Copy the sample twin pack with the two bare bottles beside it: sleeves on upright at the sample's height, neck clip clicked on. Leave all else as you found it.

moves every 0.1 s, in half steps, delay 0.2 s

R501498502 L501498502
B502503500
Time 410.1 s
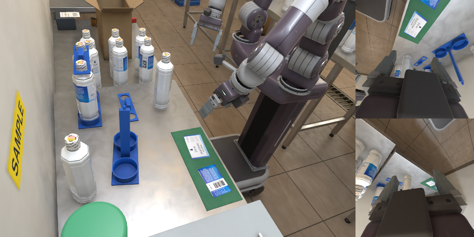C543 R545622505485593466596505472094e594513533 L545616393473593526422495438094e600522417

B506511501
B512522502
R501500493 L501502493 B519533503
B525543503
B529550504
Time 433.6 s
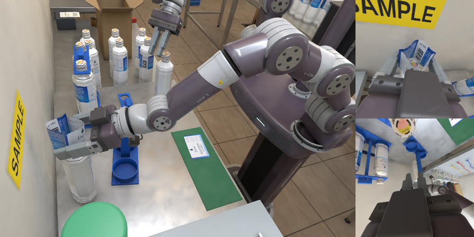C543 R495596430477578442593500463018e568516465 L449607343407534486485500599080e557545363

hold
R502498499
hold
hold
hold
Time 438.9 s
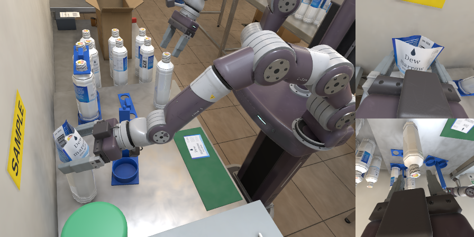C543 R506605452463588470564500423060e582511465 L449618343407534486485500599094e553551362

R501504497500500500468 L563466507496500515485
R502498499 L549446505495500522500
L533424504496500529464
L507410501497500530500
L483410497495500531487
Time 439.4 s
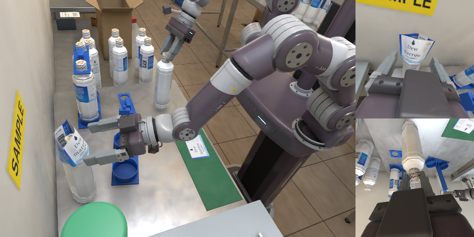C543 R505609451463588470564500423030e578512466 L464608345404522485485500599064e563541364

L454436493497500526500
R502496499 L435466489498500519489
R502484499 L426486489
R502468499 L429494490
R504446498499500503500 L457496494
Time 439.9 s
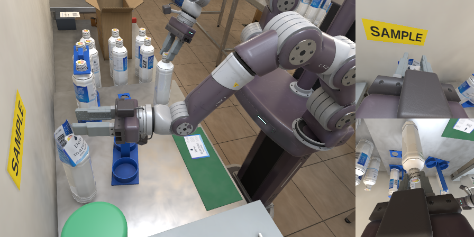C543 R505609451463588470564500423030e578512466 L453593344401501485485500599034e558545363

R500428491499496503500
R487428464499486503500
R472436433498476501500
R459448411498470501500
R453454403498468501500
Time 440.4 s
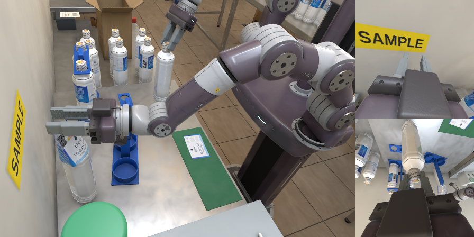C543 R503597449464588469567500425030e583510465 L446593342401500485485500599034e556548363

R454464400497468504500
R455474397497468504500
R455488397497468504500
R453502398496468502500
R452518401496468502500
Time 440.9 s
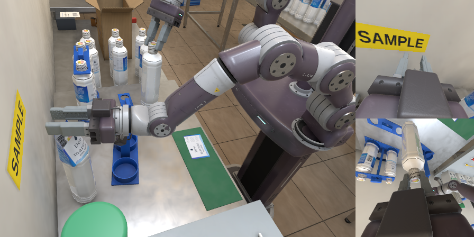C543 R491588422476588460586500449030e566512460 L446593342401501485485500599034e556548363

R454528400498468501500
R456532404499468503500
R459530411497470504500
R475518443496482502500
R494504478
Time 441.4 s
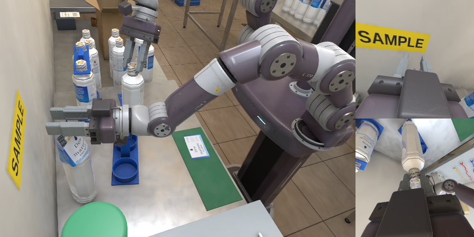C543 R480594399487588455596500472029e548520450 L445593342401501485485500599034e556548363

hold
hold
hold
R500496500
R498496501
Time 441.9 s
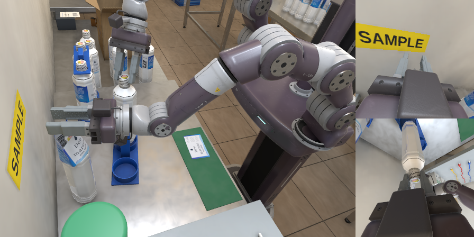C543 R477597392491588453598500480029e543525446 L446593342401500485485500599034e556548363

R500494500
hold
R503494501
hold
hold
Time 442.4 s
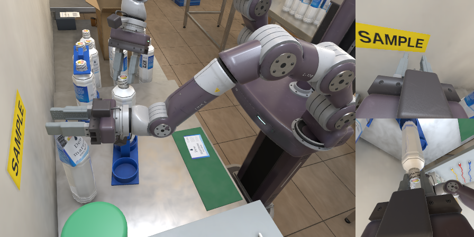C543 R476597391491588453598500480029e542525445 L446593342401501485485500599034e556548363

hold
R507508505 L503508501
R511522508499500503500 L503518501
R510530506 L503518501
R504528503 L503510501
R503530501 L503506501
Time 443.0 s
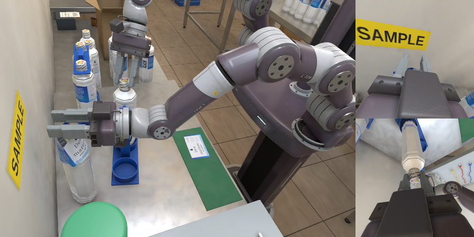C543 R477601392490587453598501480029e542525446 L445596342401501485485500599034e555550363

R503530501 L503508501
R503524501 L503508501
R504518503 L504508500
R505514502 L503508501
L500510500
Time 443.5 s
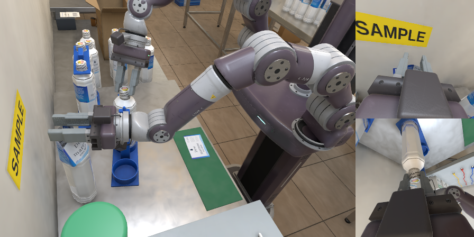C543 R477608392489587452598501480029e540527445 L446598342401500485485500599034e554552363

L499510498
L500508500
L502508499
L503508501
L502506499
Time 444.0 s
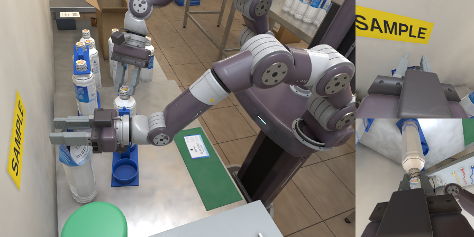C543 R477608392489587452598501480030e540527445 L446601342401500485485500599034e553554362

hold
L500500500
hold
hold
hold
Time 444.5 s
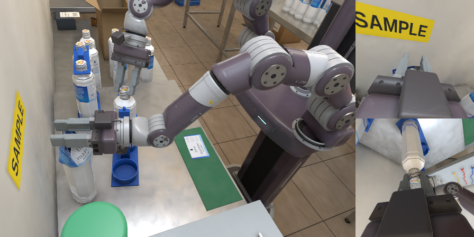C543 R476608392489587452598501480030e540527445 L446602342401501485485500599034e553555362

R506510499501500497510 L512478501501500502504
R506502499501500497525 L524460504500500500521
L553466508499500498500
R504488505 L577488512501500493520
R510464520499504498500 L588514511503500483500
R513440536497512490504 L578536509503500474515
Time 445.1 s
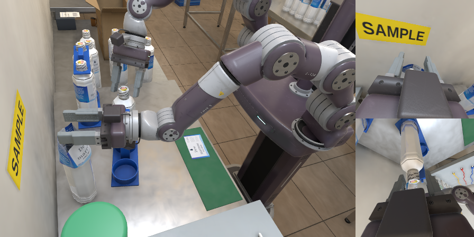C543 R477609392490587452598500480055e540527445 L453597343401502485485500599070e557548363

R521446539490534469500 L547566506505500469500
R527470533484558448505 L514588502504500467504
R534490528484568434500 L481580498503500470500
R542500527486568429505 L462554494504500476500
R550502525489564427500 L453528494502500486500
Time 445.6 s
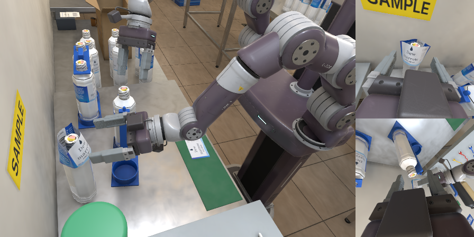C543 R482598401499585447580468448064e544523451 L464613345405528485485500599094e561543364

R552502524490562425505 L453514494
R551500522492560424500 L451508495
R547500519492560424505 L453508494
R544498519494558423500 L470502497
R542494518495554420505 L491498500500500500478
